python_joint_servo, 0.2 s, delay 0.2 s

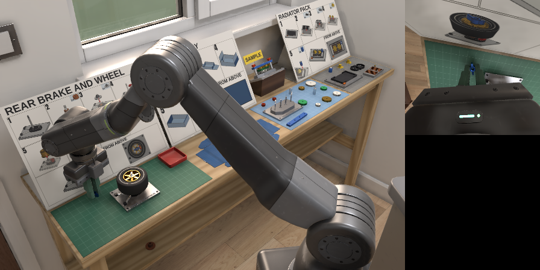R joints -64 58 60 0 62 13, 396 544 28, 0 0 -100, 78 -62 0, 12. Torso joints 355. Camera -390 294 741, 82 -6 -57, -9 -100 -3
arm.servo_j([-1.120, 1.008, 1.047, -0.002, 1.079, 0.222])
arm.gripper.move(0.012)
torso.move(0.355)

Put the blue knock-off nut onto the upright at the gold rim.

arm.servo_j([-1.098, 0.867, 1.093, -0.001, 1.175, 0.200])
arm.gripper.move(0.000)
